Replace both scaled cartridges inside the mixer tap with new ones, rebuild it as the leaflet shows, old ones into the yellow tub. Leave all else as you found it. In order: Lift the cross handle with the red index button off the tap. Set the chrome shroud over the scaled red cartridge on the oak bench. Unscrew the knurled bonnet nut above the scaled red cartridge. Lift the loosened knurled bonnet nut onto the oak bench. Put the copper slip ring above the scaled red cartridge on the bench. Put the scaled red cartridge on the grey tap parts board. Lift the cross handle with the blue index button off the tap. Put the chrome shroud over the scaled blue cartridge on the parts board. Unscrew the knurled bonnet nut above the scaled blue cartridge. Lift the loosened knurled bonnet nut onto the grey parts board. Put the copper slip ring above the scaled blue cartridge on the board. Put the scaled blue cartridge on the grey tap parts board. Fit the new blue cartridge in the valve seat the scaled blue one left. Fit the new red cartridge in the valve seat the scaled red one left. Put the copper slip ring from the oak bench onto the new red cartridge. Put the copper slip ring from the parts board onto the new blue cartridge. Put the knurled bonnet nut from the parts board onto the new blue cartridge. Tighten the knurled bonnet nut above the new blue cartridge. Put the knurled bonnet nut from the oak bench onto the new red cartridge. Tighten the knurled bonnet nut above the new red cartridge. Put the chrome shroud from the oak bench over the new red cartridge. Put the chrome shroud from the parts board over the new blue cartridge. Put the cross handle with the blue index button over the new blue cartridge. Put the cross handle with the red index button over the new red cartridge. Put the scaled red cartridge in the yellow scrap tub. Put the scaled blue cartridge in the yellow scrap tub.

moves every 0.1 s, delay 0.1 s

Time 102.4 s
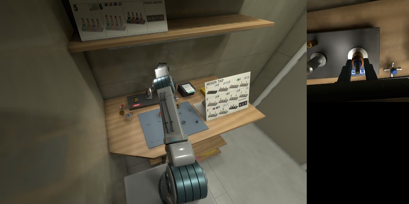C546 R517673448500600500596500528027e513591363 E483546

hold
hold
hold
R500489499
R500478499
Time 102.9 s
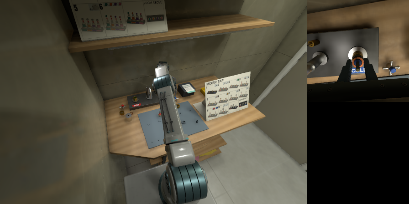C546 R517672448500600500596500528027e513590362 E483546

R501471498
R502473493
R506481479
R510490463
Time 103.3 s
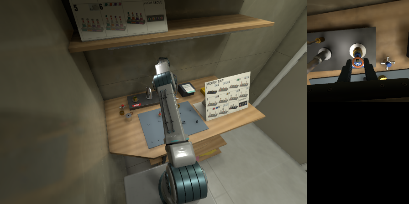C546 R518661446500600500596500528027e512580359 E483546

R513504450
R513517445e491458475
R509529445
R503534448499500499500
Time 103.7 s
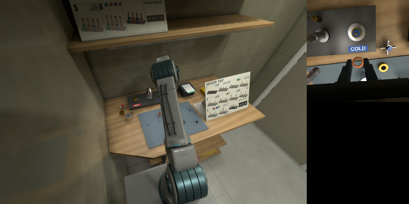C546 R522665427499600501596500528027e509563349 E483546

R494536454
R487535461
R486532474
R490528486
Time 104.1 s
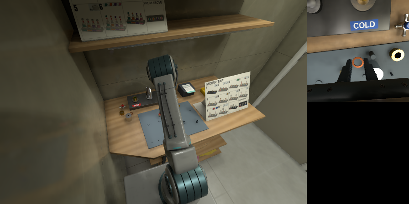C546 R520679409500600500596500528027e506560347 E483546

R497526496
R499525498
R500519500
R500512500
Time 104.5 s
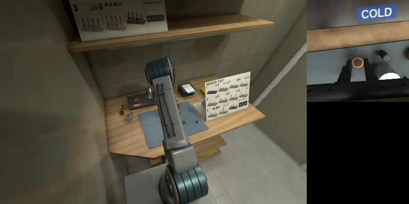C546 R518689407500600500596500528027e505565350 E483546

R500506500
hold
hold
R500501500500500500513
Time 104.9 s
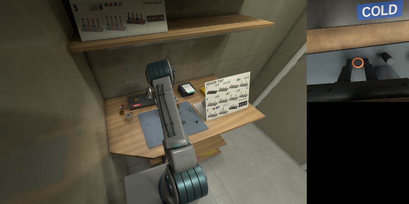C546 R518691407500600500596500528027e506566351 E483546

hold
hold
hold
R500495499
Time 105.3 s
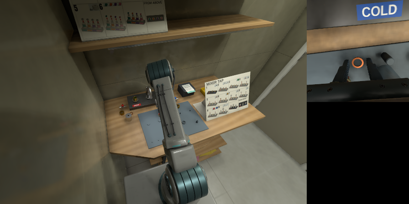C546 R518691407500600500596500528040e506566351 E483546

R500483499
R500470500
R500460500
R502463502
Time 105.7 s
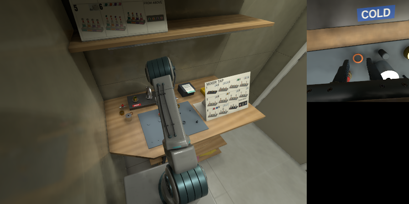C546 R518681407500600500596500528040e506560346 E483546

R504472506
R510478515500500500497
R515477528
R515473541500500500497
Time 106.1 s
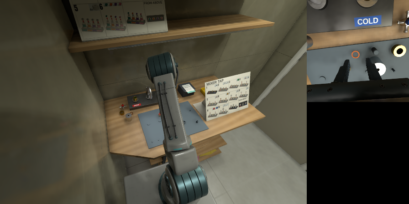C546 R522670413500600500596500528037e508557345 E483546

R509471550
R498474556
R488481558
R483493554
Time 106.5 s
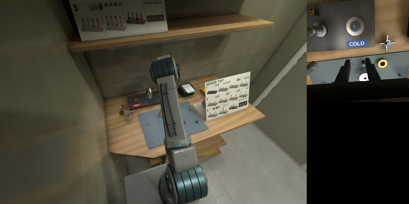C546 R522660434500600500596500528034e511568353 E483546

R484506547
R489515532
R494519516
R498515504
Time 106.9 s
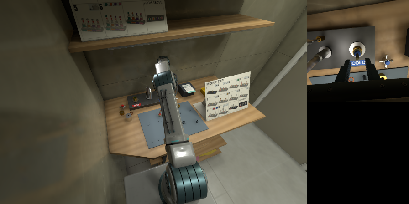C546 R517664447501600500596500528034e513587361 E483546

R499508500
R500503500
hold
hold
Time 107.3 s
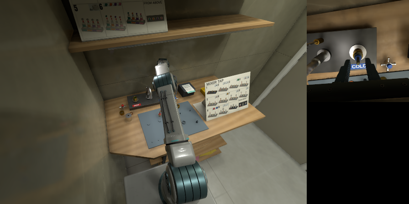C546 R517666448500600500596500528034e513588362 E483546

R500504500
R500509500
R500511500
R500508500
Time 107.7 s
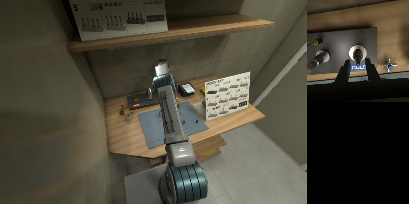C546 R517669448500600500596500528034e513589362 E483546

hold
R500501500500500500466
hold
hold
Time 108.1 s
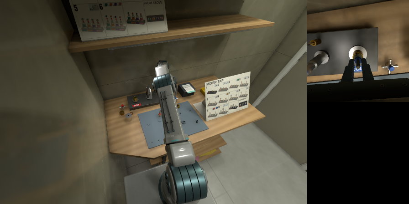C546 R517670448500600500596500528007e513590362 E483546

hold
R500499500
R500492500
R502485499
R508479493e499481495
R518480485e500471491
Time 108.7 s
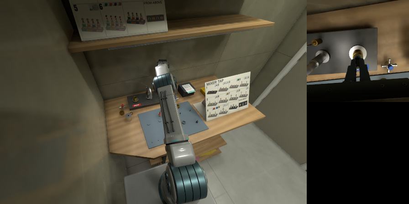C546 R517666448500600500596500528007e513586361 E483546

R531485474e504459484
R543492463e510454481
R550499457e513457480
R551504456499500500500
